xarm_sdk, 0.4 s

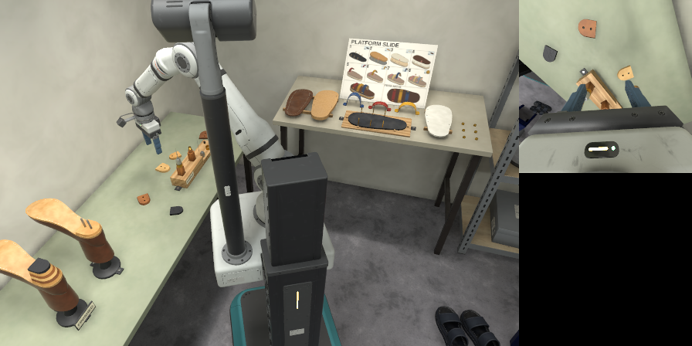R 458 413 183, -1 0 -100, 85 53 0, 72. Base. Camera -762 141 1037, 75 -8 -66, -15 -99 -5
arm.set_servo_cartesian([458.5, 412.6, 182.5, -179.8, -0.4, 122.0])
arm.set_gripper_position(559)
base.move(0.0, 0.0, 0.0)

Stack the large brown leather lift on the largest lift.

arm.set_servo_cartesian([550.1, 358.3, 153.0, -180.3, -0.4, 136.8])
base.move(-0.2, 0.0, 0.0)
